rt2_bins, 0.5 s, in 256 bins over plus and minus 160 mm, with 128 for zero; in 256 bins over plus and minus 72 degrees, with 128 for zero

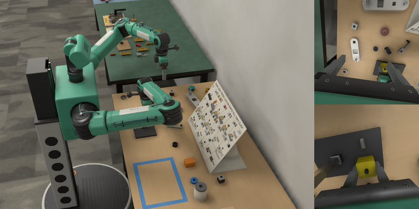R 410 25 43, 0 0 -100, 0 100 0, 43. L 533 158 229, 0 0 -100, 0 -100 0, 110. Base. Camera 130 -1579 1325, 17 78 -60, 98 -22 -1

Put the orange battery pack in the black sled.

0 128 128 131 128 128 128 130 128 128 128 128 128 128 0 128 128 128
